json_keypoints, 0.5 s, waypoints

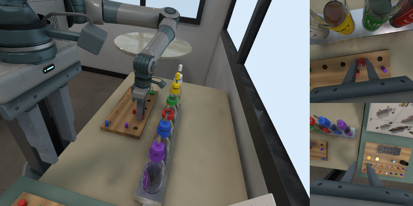R 523 -318 307, 0 0 -100, 15 -99 0, 40. L 484 113 37, 0 0 -100, 15 -99 0, 31. Base. Camera 735 -447 559, -26 77 -59, 92 38 9
{"right": {"points": [523.7, -317.3, 427.1, 518.8, -288.3, 307.0, 527.6, -347.2, 307.2]}, "left": {"points": [484.8, 113.4, 157.0, 488.2, 87.8, 37.0, 480.5, 138.4, 36.9]}, "base": [0.0, 0.0, 0.000]}

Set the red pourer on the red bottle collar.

{"right": {"points": [523.0, -317.8, 427.5, 518.7, -288.4, 307.5, 527.3, -347.4, 307.5]}, "left": {"points": [489.5, 110.1, 200.0, 491.6, 89.5, 80.0, 485.6, 130.3, 80.0]}, "base": [0.5, -0.1, 0.000]}
